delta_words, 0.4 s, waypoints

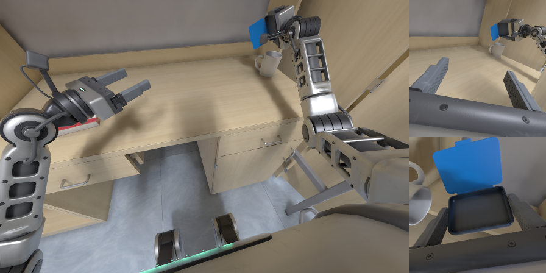R 277 143 683, -2 16 99, -49 -86 13, 91. L -184 176 334, 59 0 81, 81 0 -59, 88. Camera 348, 0 77 64, 100 0 0

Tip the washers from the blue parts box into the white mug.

R left 49 up 3 near 36 tipnear 16 cw 12 tipleft 22 close 10 L right 0 tipaway 0
